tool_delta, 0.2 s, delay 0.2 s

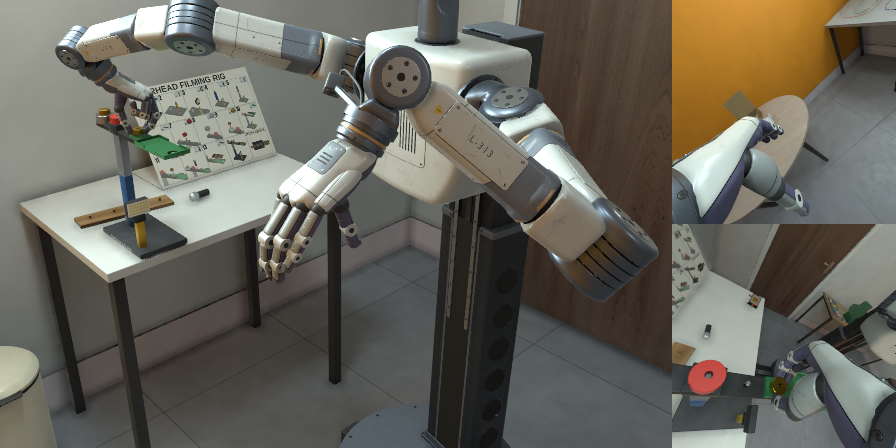R -458 536 1583, 0 100 0, 94 0 35, 21, tips 14 26 124, 24 63 126, 6 61 125, -10 41 58, -21 41 52. L -29 408 746, 0 100 0, 84 0 54, 96, tips 15 12 123, 21 -106 124, 4 -106 125, -13 -107 122, -28 -104 102. Base. Camera 841, 0 45 90, 100 0 0

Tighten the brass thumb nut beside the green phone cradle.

R502500500501501409510t501499500i500506500m500509500r500499507l500499505 L500500500 B500500500
